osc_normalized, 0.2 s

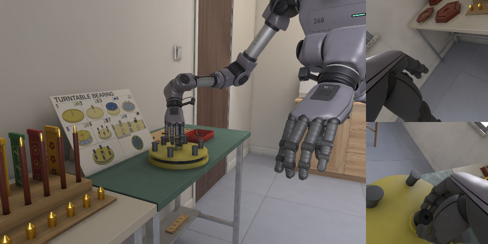R 420 -414 76, -1 -1 -100, 56 83 -1, 25, tips 14 28 124, 22 67 125, 5 68 125, -12 62 122, -31 63 109. L 603 194 204, 0 0 -100, -100 0 0, 96, tips 15 12 123, 26 -105 124, 5 -106 125, -16 -106 122, -40 -102 103. Base. Camera 1047 419 360, -60 -77 -19, -79 61 1

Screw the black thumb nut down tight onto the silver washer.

[0.001, 0.011, -0.001, -0.001, -0.007, -0.673, 0.79, 0.000, 0.001, -0.006, 0.000, 0.000, 0.000, 0.000, 0.000, 0.000, 0.000, 0.000, 0.000, 0.000, 0.000, 0.000, 0.000, 0.000, 0.000, 0.000, 0.000, 0.000, -1.00, 0.000, 0.000, 0.000, 0.000, 0.000, 0.000, 0.000, 0.000, 0.000, 0.000, 0.000, 0.000, 0.000, 0.000, 0.000, 0.000, 0.000, 0.000]
